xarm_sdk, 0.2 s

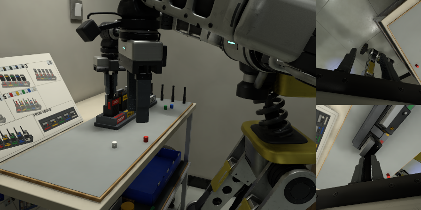R 490 -159 953, 0 0 -100, -87 -49 0, 14. L 350 336 1039, 0 0 -100, 33 -94 0, 54. Base. Camera 312 781 1180, 0 -96 -28, -100 -2 4
right.set_servo_cartesian([490.3, -158.8, 952.8, -179.8, 0.2, -60.8])
right.set_gripper_position(107)
left.set_servo_cartesian([350.1, 335.6, 1039.0, 179.8, 0.0, 19.5])
left.set_gripper_position(419)
base.move(0.0, 0.0, 0.0)

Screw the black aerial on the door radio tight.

right.set_servo_cartesian([491.2, -158.4, 952.8, -179.8, 0.2, -90.3])
right.set_gripper_position(69)
left.set_servo_cartesian([350.2, 335.4, 1039.1, 179.8, 0.0, 19.5])
